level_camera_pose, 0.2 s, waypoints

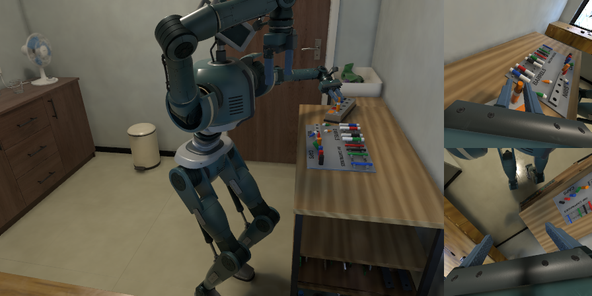R 153 247 929, 0 100 0, 58 0 82, 110. L 577 563 1607, 26 44 -86, -96 1 -29, 24. Base. Camera 1486, -2 45 89, 100 5 0
R538562482500600500558500582110 L644641652526544414404501471024 B500500500

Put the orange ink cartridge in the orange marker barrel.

L644640652526543413404501471024
